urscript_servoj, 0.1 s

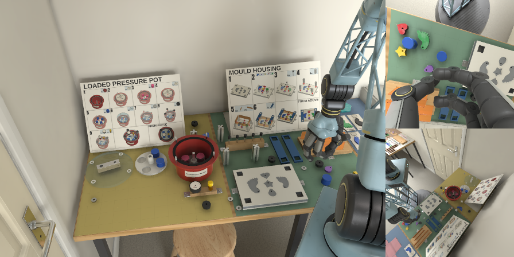R joints 74 32 7 128 -6 27 -113, 238 -432 111, -2 11 -99, 64 76 7, 44, tips 0 -35 176, 30 -20 143, 0 33 178, -30 -20 143. Torso joints 560. Camera 137 536 974, 43 -64 -64, -85 -53 -4
servoj([1.2979, 0.5512, 0.1239, 2.2411, -0.0977, 0.4628, -1.9696])
rq_move(181)
set_thumb([0.000, -0.035, 0.176])
set_index([0.030, -0.020, 0.143])
set_middle([0.000, 0.033, 0.178])
set_ring([-0.030, -0.020, 0.143])
set_torso([0.560])

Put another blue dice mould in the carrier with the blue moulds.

servoj([1.3352, 0.5580, 0.1129, 2.2426, -0.1143, 0.4551, -2.0010])
set_ring([-0.030, -0.021, 0.143])
